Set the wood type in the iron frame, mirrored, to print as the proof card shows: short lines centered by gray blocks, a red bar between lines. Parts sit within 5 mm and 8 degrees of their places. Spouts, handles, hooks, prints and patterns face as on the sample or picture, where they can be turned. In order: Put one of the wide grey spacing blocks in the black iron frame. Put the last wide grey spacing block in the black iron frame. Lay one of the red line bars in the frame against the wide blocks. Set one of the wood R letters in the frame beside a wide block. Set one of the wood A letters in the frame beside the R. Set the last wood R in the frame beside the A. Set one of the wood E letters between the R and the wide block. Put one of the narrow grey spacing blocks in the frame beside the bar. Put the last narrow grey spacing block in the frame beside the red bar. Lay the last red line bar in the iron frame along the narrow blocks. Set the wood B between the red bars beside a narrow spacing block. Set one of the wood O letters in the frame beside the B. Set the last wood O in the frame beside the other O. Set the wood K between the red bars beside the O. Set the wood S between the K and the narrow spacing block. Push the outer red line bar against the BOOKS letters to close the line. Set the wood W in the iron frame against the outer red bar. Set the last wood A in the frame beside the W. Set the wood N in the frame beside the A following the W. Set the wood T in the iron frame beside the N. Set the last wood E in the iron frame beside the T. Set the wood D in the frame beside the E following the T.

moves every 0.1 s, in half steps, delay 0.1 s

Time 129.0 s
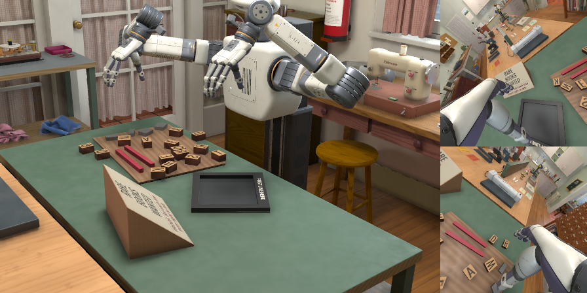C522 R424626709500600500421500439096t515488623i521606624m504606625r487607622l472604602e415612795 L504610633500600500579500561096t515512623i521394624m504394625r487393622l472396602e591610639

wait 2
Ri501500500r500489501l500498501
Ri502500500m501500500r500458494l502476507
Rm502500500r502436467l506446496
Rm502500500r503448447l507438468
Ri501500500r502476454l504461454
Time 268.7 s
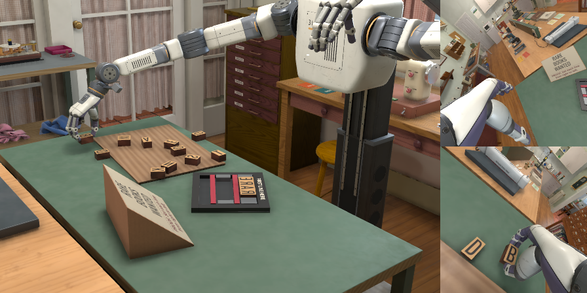C522 R388671699500600500422500438040t515519624i523574625m507574625r490541560l479540554e478603750 L562561556500600500579500561096t515512623i521394624m504394625r487393622l472396602e649561562

R512496489500502500500
R528494477500504500500
R549494463500508500500
R563494454500510500500
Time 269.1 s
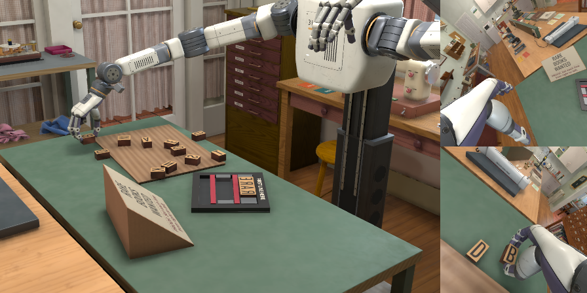C522 R392670696500600500421500439040t516519624i523574625m507574625r490541559l479540554e478602752 L562561556500600500579500561096t515512623i521394624m504394625r487393622l472396602e649561562

R576494442500512500500
R587494433500514500500
R591496428499514499500
R592498427499514499500
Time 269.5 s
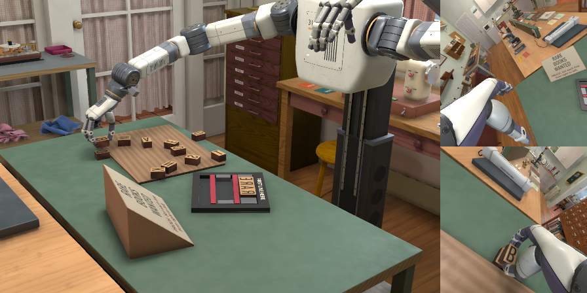C522 R407669684499600501416500446040t516519624i523574625m507574625r490541559l479540554e479601758 L562561556500600500579500561096t515512623i521394624m504394625r487393622l472396602e649561562

R592498427499516499500
R592498427500516500500
R592500430500516500500e497516473
R592500430500514500500e495516463
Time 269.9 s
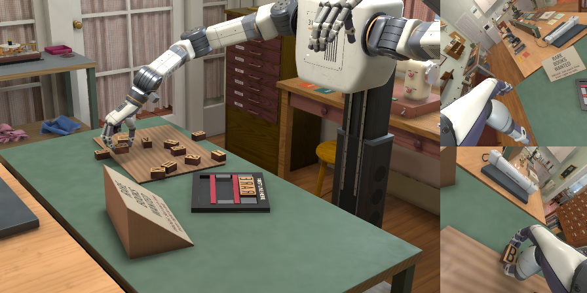C522 R425668670500600500411500455040t516519624i523574625m507574625r490541559l479540554e480604757 L562561556500600500579500561096t515512623i521394624m504394625r487393622l472396602e649561562

R591498428500514500500e495520455
R592500427500514497500t499506499i500497500m499498500r499501500e497526446
R591500428501514499500e499530438
R592500430500514500500e502530432
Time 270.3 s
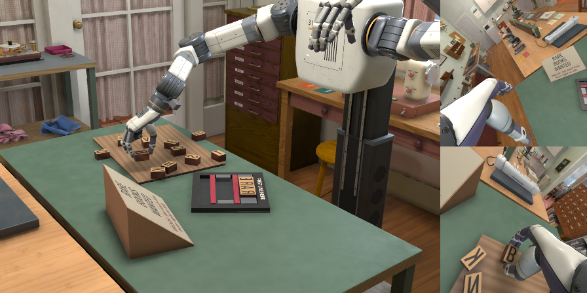C522 R443668656500600500407500464040t515519624i524574625m506574625r490541559l479540554e479608749 L562561556500600500579500561096t515512623i521394624m504394625r487393622l472396602e649561562

R594500428500514500500e506532425
R594502428500514500500e508532419
R591500428501514499500e512530414
R594502428501516499500e517530408
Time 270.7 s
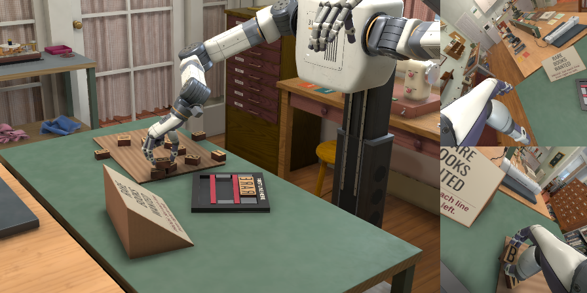C522 R461668642500600500404500473040t514519624i524574626m506575625r490542559l479540554e480614735 L562561556500600500579500561096t515512623i521394624m504394625r487393622l472396602e649561562

R591500428500516500500e524528407
R592502430500514500500e530526403
R594502428500514500500e537524402
R592502430500514500500t502505499e545522401
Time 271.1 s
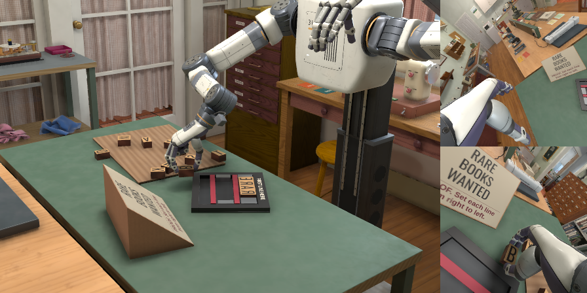C522 R479669628500600500401500483040t514519624i524574626m506575625r490542559l479540554e484619716 L562561556500600500579500561096t515512623i521394624m504394625r487393622l472396602e649561562

R591504428500514500500e553520402
R590504430500514500500e556516405
R579506439500512500500e555512418
R564504452500510500500e547508435
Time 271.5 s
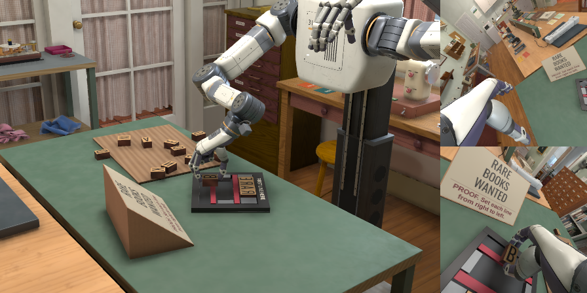C522 R499669613500600500400500494040t516519624i524574626m506574625r490542559l479540554e497624694 L562561556500600500579500561096t515512623i521394624m504394625r487393622l472396602e649561562

R545506468500506500500
R528508477500504500500
R513518488t499506500
R504528496
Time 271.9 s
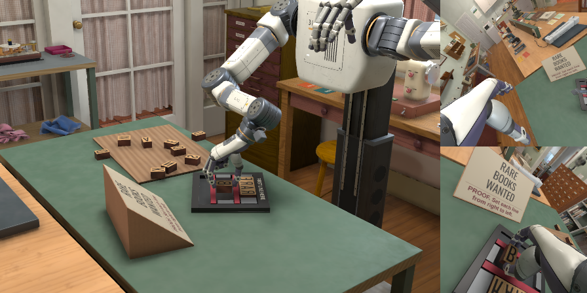C522 R505671608500600500400500497040t516519624i524574626m506574625r490542559l479540554e502625687 L562561556500600500579500561096t515512623i521394624m504394625r487393622l472396602e649561562

R500532500
R500530500
R500520500
R500512497
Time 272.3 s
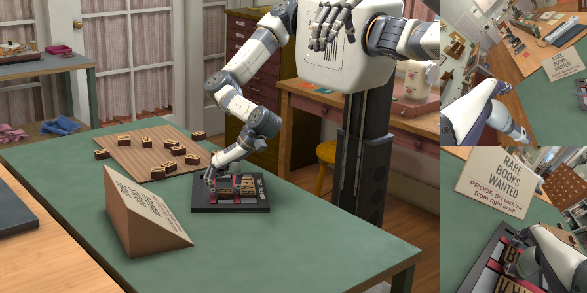C522 R505676608500600500400500497040t515519625i524574626m506575625r490542559l479540554e504627687 L562561556500600500579500561096t515512623i521394624m504394625r487393622l472396602e649561562

R500506494
R501504493t501504499i500498499
Rt500501500i500499500m500499500
R500500497t500499500i500501500m500501500
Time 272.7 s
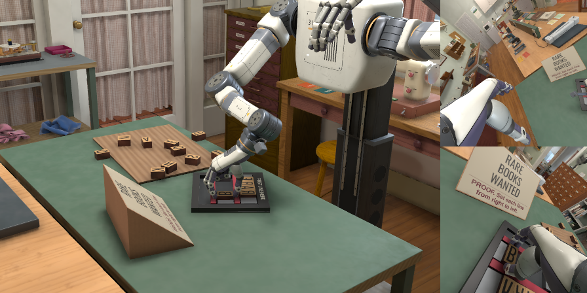C522 R506678607500600500400500497041t515519624i524574625m506575625r490542559l479540554e505627687 L562561556500600500579500561096t515512623i521394624m504394625r487393622l472396602e649561562

Rt500497500i500503500m500504500
Rt500496500i500504500m500504500
Rt500497500
Rm500501500r500500502l500500502
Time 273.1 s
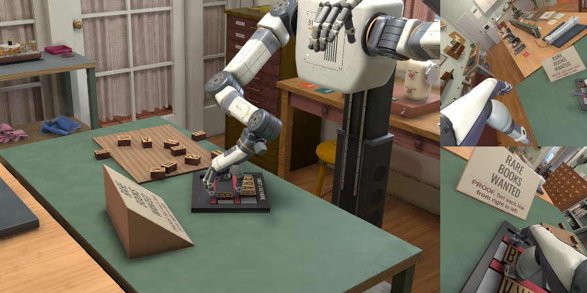C522 R505678607500600500400500497047t514516625i524578625m506578625r490542559l479540554e505627687 L562561556500600500579500561096t515512623i521394624m504394625r487393622l472396602e649561562

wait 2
Rr500500502l500500502
hold
Rt501500500r500500502
Rr500500502l500500502
hold
Rt500501500r500500502
Rr500499501
Rr500499501l501499501
Rr500499501
hold
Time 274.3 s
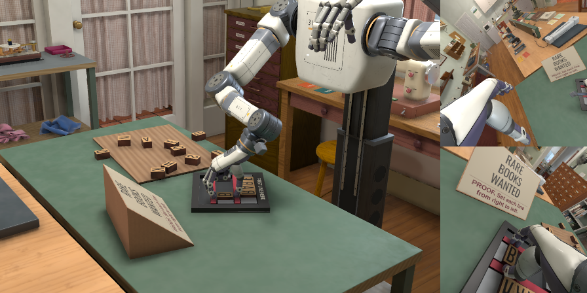C522 R506678607500600500400500497048t515515625i524579626m506579625r490540566l479539559e505627686 L562561556500600500579500561096t515512623i521394624m504394625r487393622l472396602e649561562

hold
R500494500
R500486500
R500480500
R499476504t500498500i500501500m501502500
R495478520500498500500e478490515
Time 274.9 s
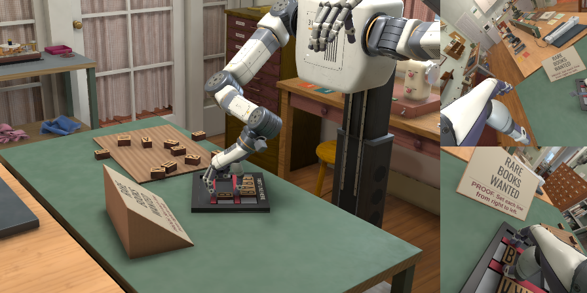C522 R506675607500600500400500497048t515515625i524579626m506579625r490540566l479539559e504627686 L562561556500600500579500561096t515512623i521394624m504394625r487393622l472396602e649561562

R492480542500494500500
R486486570500490500500i500501500
R483488594500486500500
R475490618500484500500
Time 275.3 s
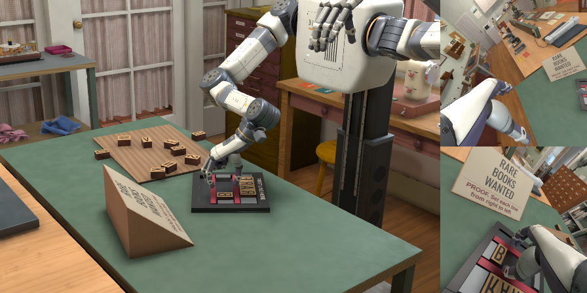C522 R504671616500600500400500492051t515514625i524580626m507580625r490540566l479539559e496626698 L562561556500600500579500561096t515512623i521394624m504394625r487393622l472396602e649561562

R473492632501482499500e442492634
R473494642501480499500e446482648
R474494643501478499500e455472656
R475496642500478500500e469464660
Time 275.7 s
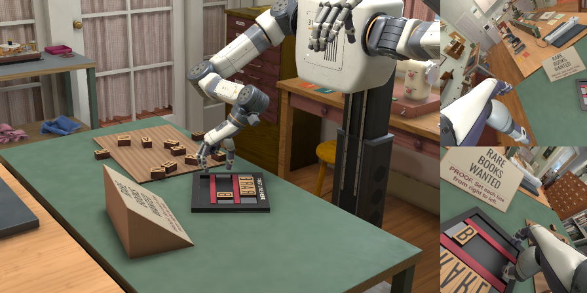C522 R499670639500600500402500482051t515514625i524580626m507580625r490540566l479539559e488625718 L562561556500600500579500561096t515512623i521394624m504394625r487393622l472396602e649561562

R473496642500480500500e481450665
R474498640501480499500e495438667
R473498642501480499500e510422672
R473500642501478499500e528406673
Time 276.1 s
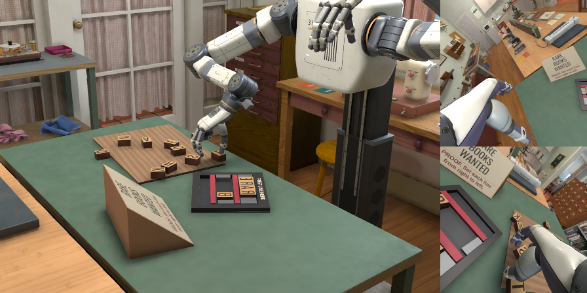C522 R494669670500600500406500466051t515514625i524580626m507580625r490540566l479539559e484612759 L562561556500600500579500561096t515512623i521394624m504394625r487393622l472396602e649561562

R471502643500480500500e546392667
R473504642501480501500
R474506643501480501500
R473506642500480500500
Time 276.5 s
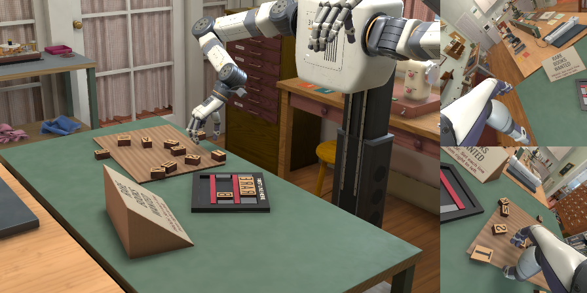C522 R489669694500600500411500455051t515514625i524580626m507580625r490540566l479539559e491597783 L562561556500600500579500561096t515512623i521394624m504394625r487393622l472396602e649561562

R472506639500480500500
R476506620500482500500
R483506597500486500500
R487506569499490499500
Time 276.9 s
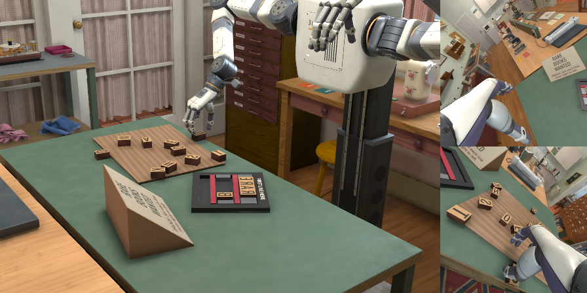C522 R484671723499600500418500442051t515514625i524580626m507580625r490540566l479539559e510569802 L562561556500600500579500561096t515512623i521394624m504394625r487393622l472396602e649561562

R491504543499494499500
R494502522
hold
hold
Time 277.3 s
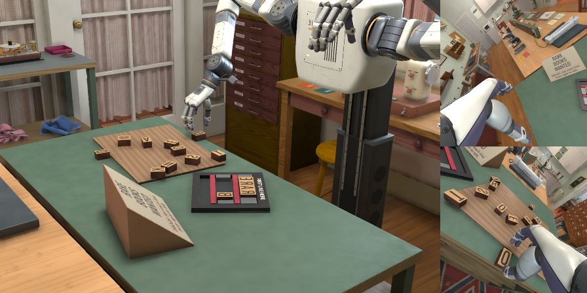C522 R482671730500600500421500439051t515514625i524580626m507580625r490540566l479539559e513565804 L562561556500600500579500561096t515512623i521394624m504394625r487393622l472396602e649561562

R500500500
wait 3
R500510500501498499500
R501520499
R500528500
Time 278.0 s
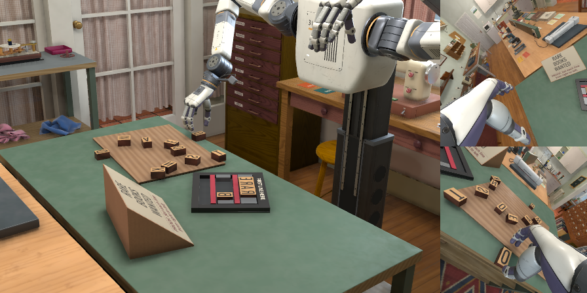C522 R482672731500600500421500439051t515514625i524580626m507580625r490540566l479539559e513565804 L562561556500600500579500561096t515512623i521394624m504394625r487393622l472396602e648561562

R500530500
R500528500
R500524500t500505500i500495500m500495500
R500516500
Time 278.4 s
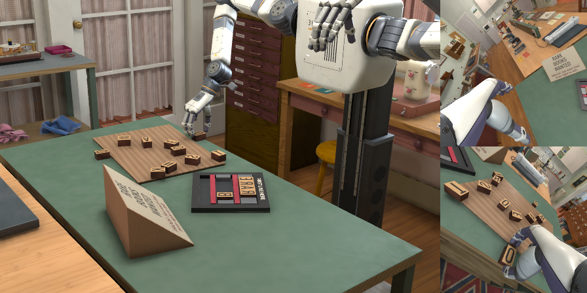C522 R482678731501600500421501438051t515514625i524580626m507580625r490540566l479539559e510569802 L562561556500600500579500561096t515512623i521394624m504394625r487393622l472396602e648561562

R500508500t500505500i500495500m500495500
Rt500505500i500494500m500495500
Rt500505500i500494500m500495500
Rt500501500i500499500m500499500
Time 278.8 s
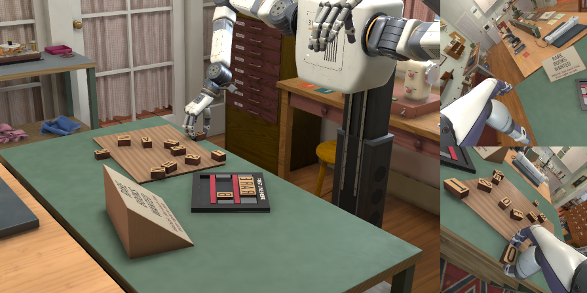C522 R482679731500600500421500438041t515518625i524574626m507574626r490540566l479539559e509571802 L562561556500600500579500561096t515512623i521394624m504394625r487393622l472396602e648561562

R500498500t500506499i500498499m499498499r500500499l500500499
R500488500t501507499r500500497l501500497
R500472500t501508498i499496499m500496499
R500456500t501507499r500500497
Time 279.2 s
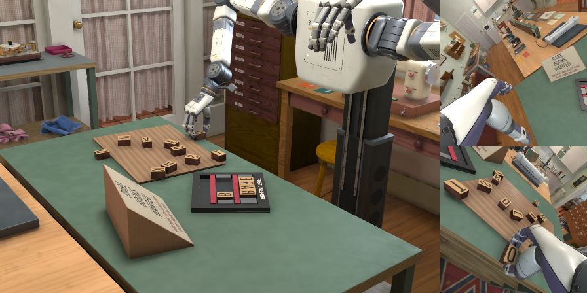C522 R482678731500600500421500438040t515519625i524574625m506574625r490540564l479539558e509570802 L562561556500600500579500561096t515512623i521394624m504394625r487393622l472396602e648561562

R500450500i499495500r500500497l500500498
R501466499t500507499
hold
R500498500i500496499r500501498l500501498
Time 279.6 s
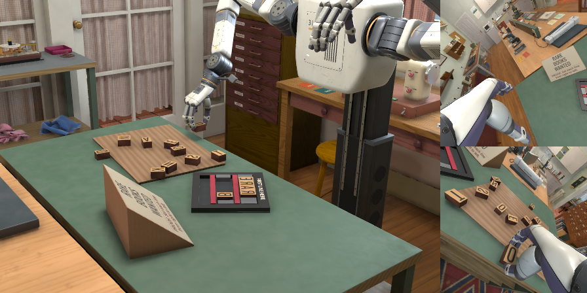C522 R482670730500600500421500438040t515519624i523573626m507574625r490540561l479539555e513564804 L562561556500600500579500561096t515512623i521394624m504394625r487393622l472396602e648561562

hold
hold
R505496483500502500500
R506492463500506500500
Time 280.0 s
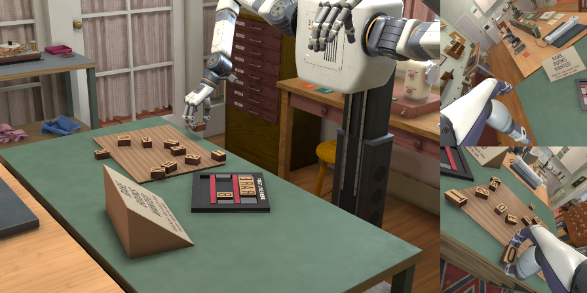C522 R482670731500600500421500439040t515519624i524573625m507574625r490541559l478540553e513564804 L562561556500600500579500561096t515512623i521394624m504394625r487393622l472396602e648561562

R512492438500510500500
R514494421500512500500
R518494401500514500500
R522496388500518500500
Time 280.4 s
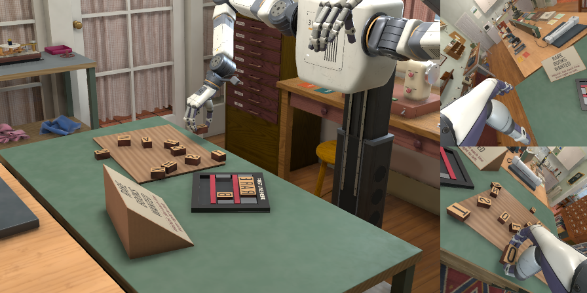C522 R485669715501600500416500445040t515519624i524573625m507574625r490541559l478540553e505575799 L562561556500600500579500561096t515512623i521394624m504394625r487393622l472396602e648561562

R525496382501518501500
R525498382501518501500e425616401
R524498380500518500500e431612379
R523498381500520500500e440602369
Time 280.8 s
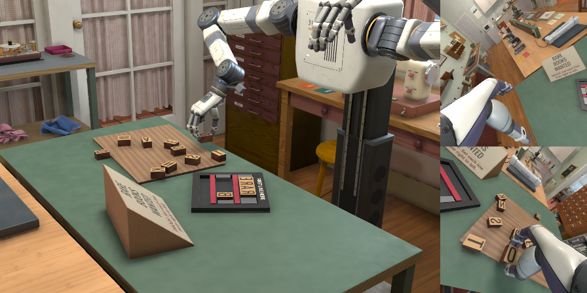C522 R489668695500600500411500454040t515519624i524573625m507574625r490541559l478540553e494593788 L562561556500600500579500561096t515512623i521394624m504394625r487393622l472396602e648561562

R523500381500520500500e455598361
R525500382501518501500e469588354
R526500381501518501500e482578349
R526500381500518500500e494564350
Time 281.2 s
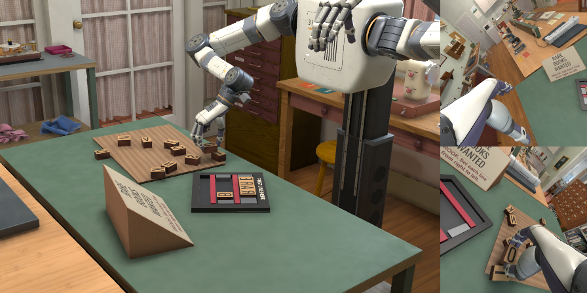C522 R494668672500600501406501466040t515519624i524573625m507574625r490541559l478540553e485612761 L562561556500600500579500561096t515512623i521394624m504394625r487393622l472396602e649561562

R524500380499518501500e504552354
R523500381499518501500e515544358
R525500382500518500500e523534363
R525500382500518500500e532526365
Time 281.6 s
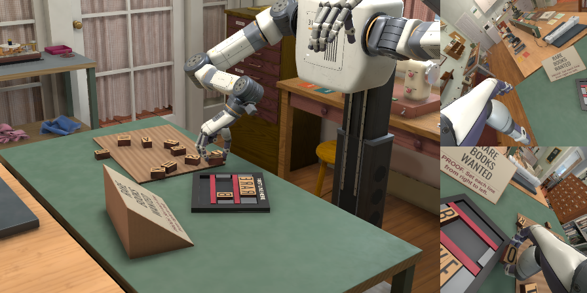C522 R498668649500600500402500478040t515519624i524573625m507574625r490541559l478540553e485623732 L562561556500600500579500561096t515512623i521394624m504394625r487393622l472396602e649561562

R525502382500518500500e539516372
R523504387499518501500e546510380
R521504398499516501500e544502397
R517506421499512501500
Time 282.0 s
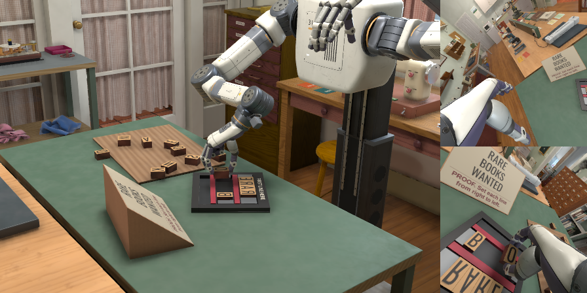C522 R503669626500600501400500491040t515519624i524573625m507574625r490541559l478540553e492627706 L562561556500600500579500561096t515512623i521394624m504394625r487393622l472396602e649561562

R511508446500508500500
R508510464499506499500
R503518481
R501528493
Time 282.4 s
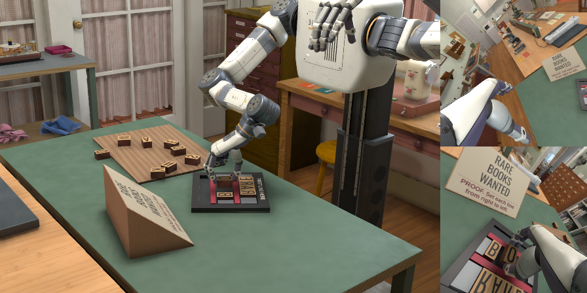C522 R505671616501600500400501497040t515519624i524573625m507574625r490541559l478540553e499627694 L562561556500600500579500561096t515512623i521394624m504394625r487393622l472396602e649561562

R499532499
R500530500
R500520500
R501512499
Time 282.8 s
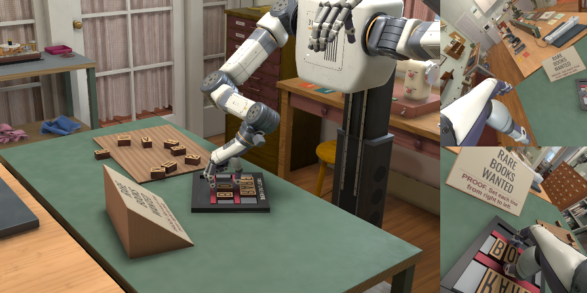C522 R505677615501600500400501497040t515519624i524573625m507574625r490541559l478540553e501629694 L562561556500600500579500561096t515512623i521394624m504394625r487393622l472396602e649561562

R501506496
R501504493t501505499i500497499m500497499
Rt500502500i500499500m500499500
Rt500499500i500501500m500501500
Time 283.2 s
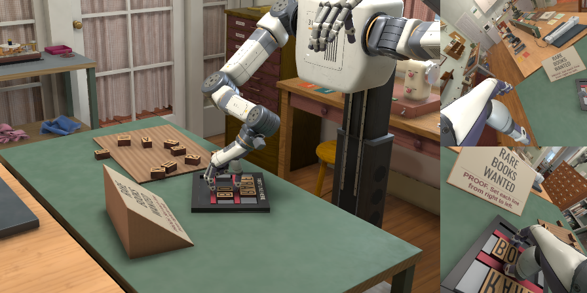C522 R505678614501600500400501497040t515518624i524573625m507573625r490541559l478540553e501629694 L562561556500600500579500561096t515512623i521394624m504394625r487393622l472396602e649561562

Rt500497500i500504500m500504500
Rt500497500i500504500m500504500
hold
Rt500499500i500502500m500502500r500500502l500500502
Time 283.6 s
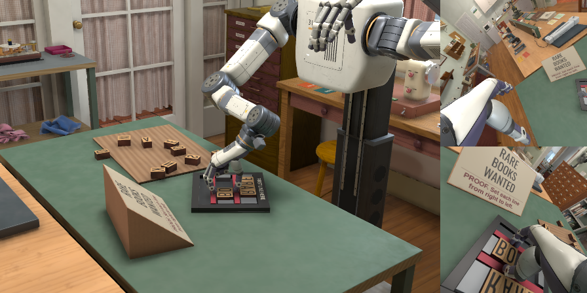C522 R505678614501600500400501497047t515515624i524577625m507577625r490541559l478540553e502629693 L562561556500600500579500561096t515512623i521394624m504394625r487393622l472396602e649561562

Rl500499504
hold
Rr500500502l501499504
Rr500500502l501500502
Rr500500502
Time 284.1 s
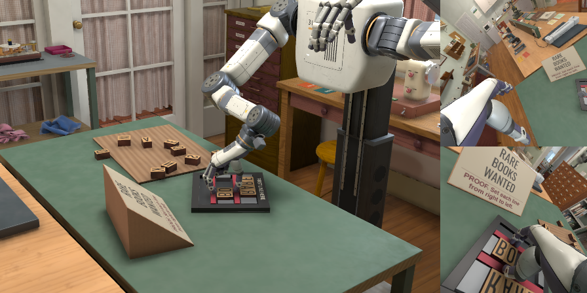C522 R505678614501600500400501497049t515515624i524578625m507578625r490541562l479539558e502629693 L562561556500600500579500561096t515512623i521394624m504394625r487393622l472396602e649561562

Rt500501500r500500502l500500501
Rr500500502
hold
Rr500500502
Rr500499501
Rr500499501
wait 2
R500494500
R500486500
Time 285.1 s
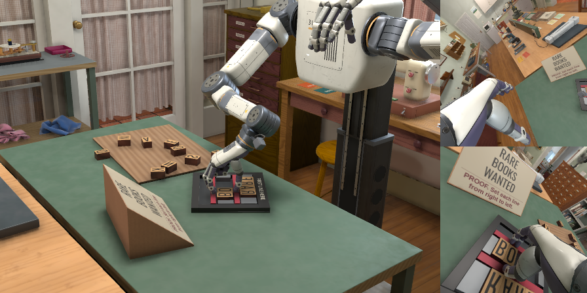C522 R505678614501600500400501497048t515516624i524578625m507578625r490540566l478539559e502629693 L562561556500600500579500561096t515512623i521394624m504394625r487393622l472396602e649561562

R499480499
R499478501t500498500i500502500m499502500
R492478515500498500500e479488511
R483478534500494500500
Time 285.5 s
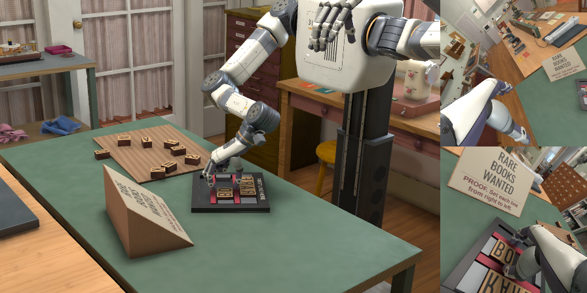C522 R505674614501600500400501497048t515515624i524579625m507579625r490540566l478539559e501628693 L562561556500600500579500561096t515512623i521394624m504394625r487393622l472396602e649561562

R471482557501490501500
R462486576500486500500
R451488593500484500500
R446492605500482500500e446478623
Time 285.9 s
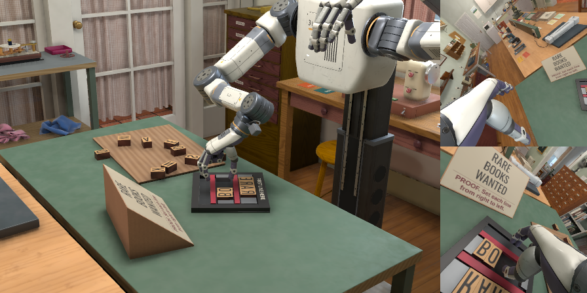C522 R499670626500600500401500489051t515514624i524580625m506580625r490540566l478539559e491626708 L562561556500600500579500561096t515512623i521394624m504394625r487393622l472396602e648561562

R443494612500480500500e451468636
R444494611500478500500e461462640
R445496612501478499500e473458642
R443498612500480500500e483450645
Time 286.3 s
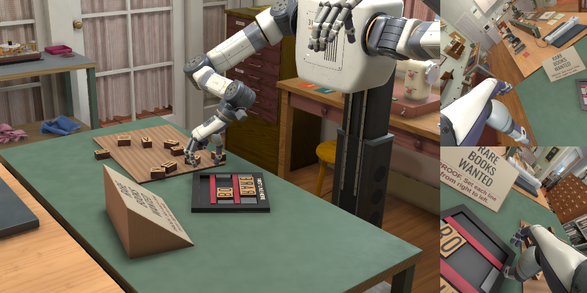C522 R490669645500600500403500477051t515514624i524580625m506580625r490540566l478539559e484621729 L562561556500600500579500561096t515512623i521394624m504394625r487393622l472396602e649561562

R443500612500480500500
R444502611500480500500
R443506612500480500500
R447508608500480500500
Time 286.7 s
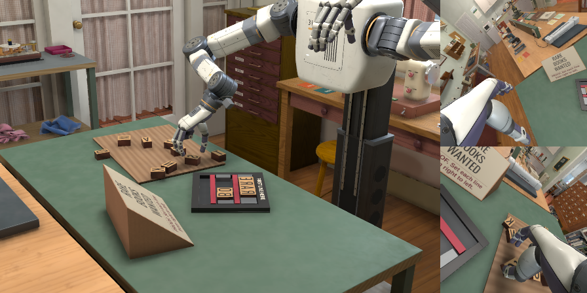C522 R479669667500600500407500464051t515514624i524580625m506580625r490540566l479539559e483611757 L562561556500600500579500561096t515512623i521394624m504394625r487393622l472396602e649561562

R452508596500482500500
R460508577500486500500
R470506554500490500500
R482506535500494500500
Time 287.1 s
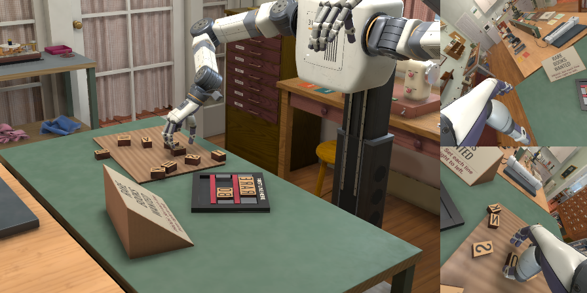C522 R469671686500600500412500453051t515514624i524580625m506580625r490540566l479539559e489599778 L562561556500600500579500561096t515512623i521394624m504394625r487393622l472396602e649561562

R491502516
hold
hold
R500500500
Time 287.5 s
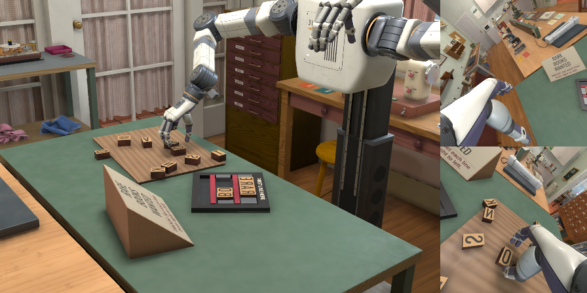C522 R467671690500600500413500450051t515514624i524580625m506580625r490540566l479539559e491596782 L562561556500600500579500561096t515512623i521394624m504394625r487393622l472396602e649561562

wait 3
R500514500
R500524500
R500532500
R499526499t500505500i500495500m500495500e495506490
R500518500
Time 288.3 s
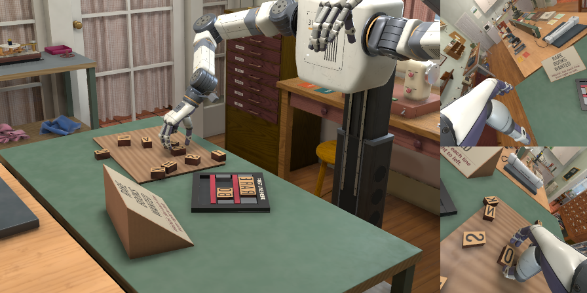C522 R467676690500600500413500450051t515514624i524580625m506580625r490540566l479539559e490598781 L562561556500600500579500561096t515512623i521394624m504394625r487393622l472396602e649561562

R499510499t500505500i500495500m500495500
Rt500504500i500495500m500495500
Rt500504500i500495500m500495500
Rt501500500i499500500m500499500
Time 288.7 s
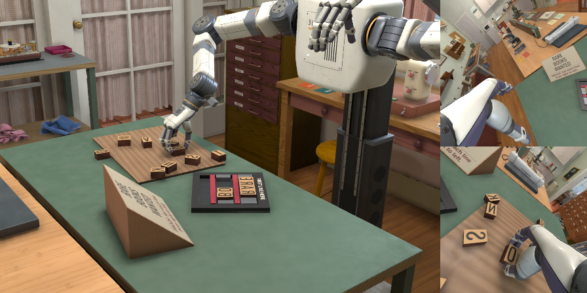C522 R467677690500600500413500450041t515518625i524574625m506574626r490540566l478539559e490598780 L562561556500600500579500561096t515512623i521394624m504394625r487393622l472396602e649561562

R501498501t501505499i499499500m500499499r500500499l500500499
R501490501t501507499m500499499r500500497l501500497
R500478500i500497499m500497499
R500466500t500506499i500496499r500500497
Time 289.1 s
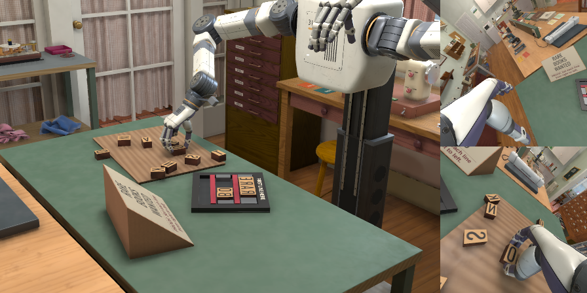C522 R467676690500600500413500450040t515519624i523575626m506575625r490540564l479539558e490598781 L562561556500600500579500561096t515512623i521394624m504394625r487393622l472396602e649561562

R500462500m500496499r500500497l500500498
R500472500
Rr500501498l500501498
hold
